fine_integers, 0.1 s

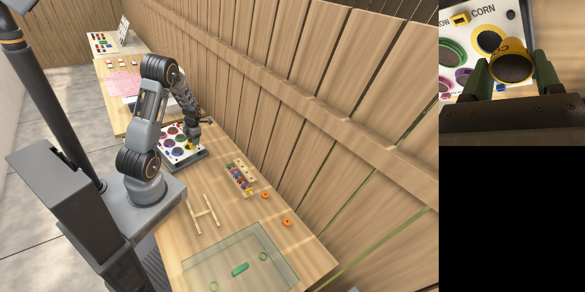R 439 99 940, 0 0 -100, -29 -96 0, 56. Base. Camera -200 -493 1691, 62 40 -67, 59 -80 6
43880,9945,93990,31048,-4623,-43,5597,0,0,0

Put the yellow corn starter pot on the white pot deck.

44835,13452,92481,31157,-3809,-42,5103,8,0,2
